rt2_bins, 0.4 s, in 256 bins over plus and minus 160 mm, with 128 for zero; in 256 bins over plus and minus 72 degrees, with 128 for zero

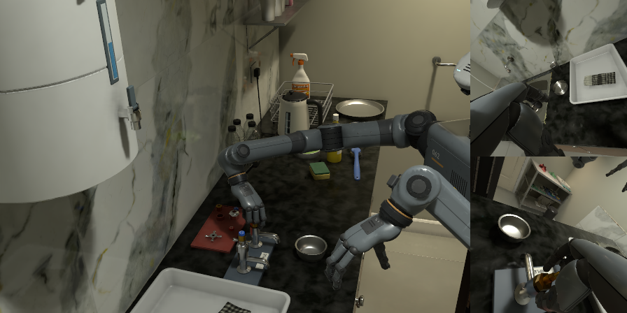R 627 -250 968, 2 1 -100, -32 95 0, 21, tips 17 20 123, 26 73 125, 6 43 75, -13 40 66. L 524 306 1208, 0 0 -100, -100 0 0, 96, tips 17 13 122, 29 -106 123, 6 -107 125, -18 -107 121. Base. Camera 891 1051 1895, -15 -88 -46, -98 19 -5

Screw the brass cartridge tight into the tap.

0 127 129 128 128 128 162 218 128 127 128 128 127 129 128 129 128 128 128 129 128 128 128 128 128 128 0 128 128 128 128 128 128 128 128 128 128 128 128 128 128 128
